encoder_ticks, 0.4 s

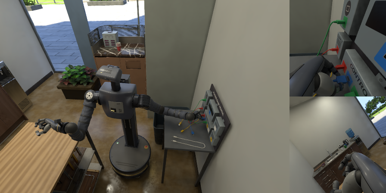R joints 49 8 -19 111 -85 -109 96, 506 -375 449, 63 -76 -16, -73 -65 23, 17, tips 17 24 106, 17 69 107, 6 43 74, -10 41 66, -21 39 60. L joints -36 20 79 104 -13 -95 131, -87 754 92, -7 71 -70, 99 12 2, 6, tips 13 -34 125, 15 -64 126, 6 -45 62, -10 -43 56, -22 -42 51. Torso joints 678. Base. Camera 932 411 1142, -76 -16 -63, -18 98 -3
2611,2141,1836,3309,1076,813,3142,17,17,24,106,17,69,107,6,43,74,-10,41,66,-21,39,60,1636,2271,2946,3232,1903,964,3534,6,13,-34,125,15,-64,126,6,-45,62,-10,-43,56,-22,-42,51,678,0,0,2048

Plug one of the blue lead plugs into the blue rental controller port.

2611,2142,1837,3310,1078,813,3142,17,17,25,106,16,70,107,6,43,74,-10,41,66,-21,39,60,1636,2248,2944,3264,1897,957,3533,0,18,-58,116,19,-40,117,6,-45,63,-10,-43,56,-21,-42,51,678,0,0,2048
